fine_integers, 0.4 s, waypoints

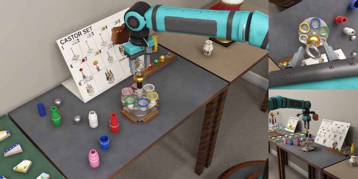R 553 386 232, 0 0 -100, -17 99 0, 56. Camera -358 830 1009, 68 -31 -66, -43 -90 -2
55259,38561,23218,2647,-31285,55,5620

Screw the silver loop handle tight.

55277,38529,23224,17278,-26291,-37,5620
